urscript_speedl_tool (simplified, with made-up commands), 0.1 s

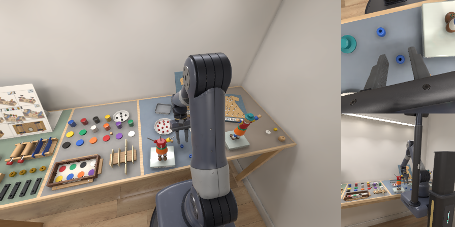R 65 628 370, 10 85 -51, -96 -5 -28, 36. Base. Camera 700, 0 74 67, 100 0 0

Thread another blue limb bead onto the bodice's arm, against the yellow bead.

speedl(in_tool([-0.048, 0.006, 0.076, 0.08, 0.08, 0.14]), a=5)
rq_move(172)
set_base([0.000, 0.000, 0.00])
